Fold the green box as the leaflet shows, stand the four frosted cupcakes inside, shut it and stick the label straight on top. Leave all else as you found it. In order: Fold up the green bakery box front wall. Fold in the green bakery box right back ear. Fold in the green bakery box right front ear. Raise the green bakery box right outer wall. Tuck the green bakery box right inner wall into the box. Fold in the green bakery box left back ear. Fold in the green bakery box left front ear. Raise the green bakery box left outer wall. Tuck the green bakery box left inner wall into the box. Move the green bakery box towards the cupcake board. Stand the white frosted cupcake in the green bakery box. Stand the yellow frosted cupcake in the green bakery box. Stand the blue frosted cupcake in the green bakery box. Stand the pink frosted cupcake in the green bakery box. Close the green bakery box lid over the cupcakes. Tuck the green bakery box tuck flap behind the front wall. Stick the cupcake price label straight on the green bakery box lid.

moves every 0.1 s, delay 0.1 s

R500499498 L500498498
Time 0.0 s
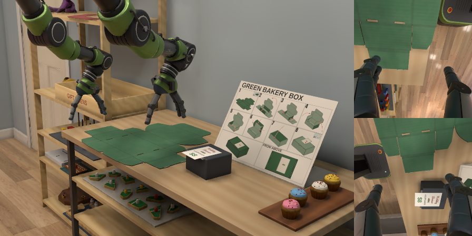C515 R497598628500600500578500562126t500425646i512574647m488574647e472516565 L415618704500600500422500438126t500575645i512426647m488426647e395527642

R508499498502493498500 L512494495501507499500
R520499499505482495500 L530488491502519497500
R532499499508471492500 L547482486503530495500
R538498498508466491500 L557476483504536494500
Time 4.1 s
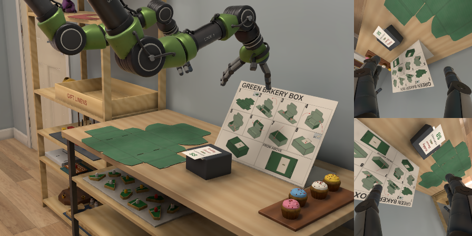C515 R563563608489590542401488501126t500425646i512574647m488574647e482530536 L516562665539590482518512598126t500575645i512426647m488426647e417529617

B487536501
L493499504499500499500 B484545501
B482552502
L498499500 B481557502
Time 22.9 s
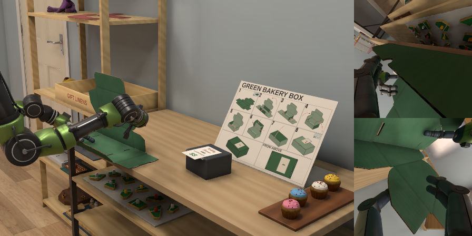C515 R460608659466528590412457480053t500466645i512535646m488535646e393602563 L421631664586545476504540591126t500573647i512426647m488426647e292605632

R470509475504495484500t500502500 Lt500515492
R471514475504496484500t500501500 Lt500515492
R472518476504496484500
R473522477504496484500t500500501 Lt500515492
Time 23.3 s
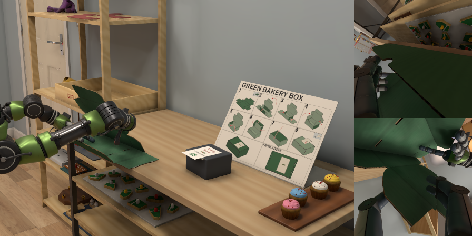C515 R450611650466531589407475474052t500466645i512535646m488535646e380605556 L421631664586545476505540591126t500574646i512426647m488426647e292605632

R476523480504496484500 Lt500515492
R483518486503498489500t500499500 Lt500515492
R491510493502499494500 Lt500515492
hold
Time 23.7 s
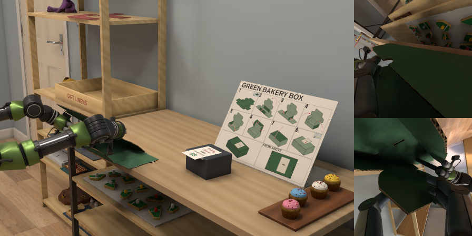C515 R443617644468532589405491470055t500463646i512535646m488535646e369606549 L421631664586544475505541591126t500575645i512426647m488426647e292605632

Lt500515493
hold
hold
R512491516498496506500t500493499i500509500m500509500
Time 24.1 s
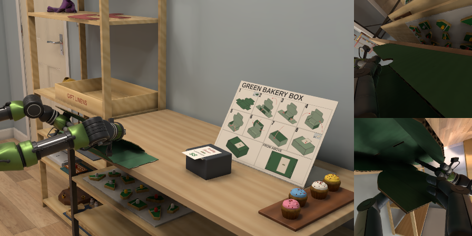C515 R442618644468532589405492469056t500462646i512535646m488535646e367606548 L421631664586544475505541591126t500575645i512426647m488426647e292605632

R524481531496494513500t500482499i500517500m500518500
R534474542494496519500t500473498i500521500m500522500
R537474543492500522500t500475498i500516500
R537478543492504523500t500482498
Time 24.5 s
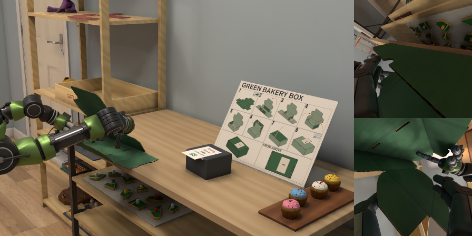C515 R449612653460530586409478465093t500443645i512552647m488553647e379605555 L421631664586544475505540591126t500576645i512426647m488426647e292605632

R537483542492505522500t500490499m500503500 L498510501496501503500
R536492541493505519500t500496500 L497510502497507508500
R535500538495505516500t500501500 L495510503498514514500
R533508534494504514500t500505501 L494509504499520518500
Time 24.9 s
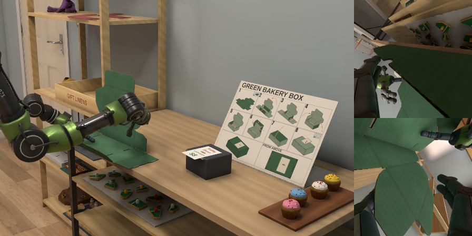C515 R461607666457527586416454472112t500429643i512558647m488558647e397600567 L421631664584547473507540591126t500576645i512426646m488426647e292605632

R533515528492503511500t500509502 L493508504499523520500t500513493
R530524514486496504500t500509502 L493508504499525521500
R525532499480489496500 L493508504499525521500
R516535486474484490500 L494507504499525521500
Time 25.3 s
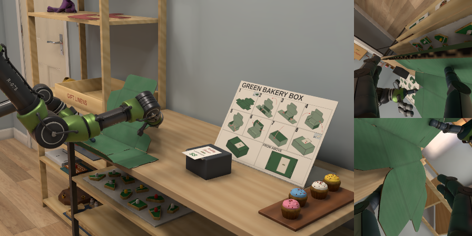C515 R472613673454531583421442477103t500438645i512558647m488558647e410593576 L419631665564564457521539590126t500576645i512426646m488426647e302606636

R505533480471482487500t500502500 L495507504499525521500
R492527477470483486500 L495507505500525521500t500511494
R483521476471484485500 L496507505501525521500
R482509478479489488500 L496508504503524520500
